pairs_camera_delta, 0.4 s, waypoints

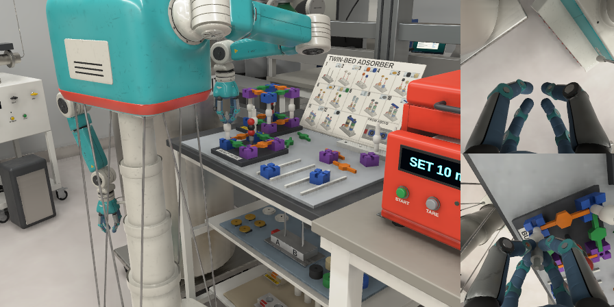R -10 -109 1429, 4 94 34, 84 15 -52, 8, tips 0 -11 121, 11 0 121, 0 10 121, -11 0 121. L -457 287 1706, 4 94 34, 76 19 -62, 20, tips 0 17 123, 17 0 123, 0 -17 123, -17 0 123. Base. Camera 1361, -4 -94 -34

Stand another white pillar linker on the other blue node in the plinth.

R: position x=+1 y=-1 z=-1 rotation rx=+0.0 ry=-0.3 rz=+0.7 grip=+5 thumb thumb_x=+0 thumb_y=-3 thumb_z=+0 index index_x=+3 index_y=+0 index_z=+0 middle middle_x=+0 middle_y=+3 middle_z=+0 ring ring_x=-3 ring_y=+0 ring_z=+0 | L: position x=+0 y=+0 z=-1 grip=-1 thumb thumb_x=+0 thumb_y=+0 thumb_z=+0 index index_x=+0 index_y=+0 index_z=+0 middle middle_x=+0 middle_y=+0 middle_z=+0 ring ring_x=+0 ring_y=+0 ring_z=+0 | base forward=-1 left=+0 turn_left=+0.0
